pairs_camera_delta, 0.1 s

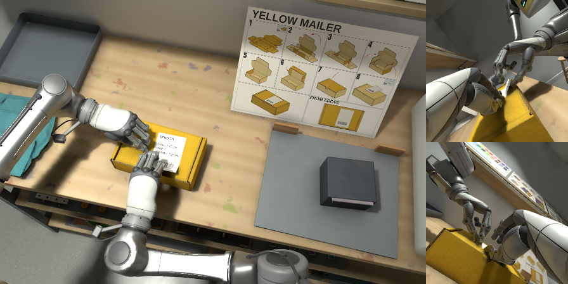R -152 55 943, 17 -46 87, 15 -86 -49, 20, tips 16 32 134, 25 68 135, 7 68 135, -11 44 71. L -180 11 984, 54 51 67, -79 3 61, 0, tips 19 -50 132, 27 -57 137, 6 -48 131, -11 -44 67. Base. Camera 969, 2 -44 -90

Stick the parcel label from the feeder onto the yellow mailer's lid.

R: position x=+5 y=-3 z=+0 grip=-1 thumb thumb_x=+0 thumb_y=+0 thumb_z=+0 index index_x=+0 index_y=+0 index_z=+0 middle middle_x=-1 middle_y=+1 middle_z=+1 ring ring_x=+0 ring_y=+0 ring_z=+0 | L: position x=+0 y=+2 z=+4 rotation rx=-0.1 ry=-0.1 rz=+0.1 thumb thumb_x=-1 thumb_y=+0 thumb_z=+0 index index_x=-2 index_y=+8 index_z=-2 middle middle_x=+0 middle_y=-3 middle_z=+2 ring ring_x=+0 ring_y=+0 ring_z=+0 | base forward=+0 left=+0 turn_left=+0.0
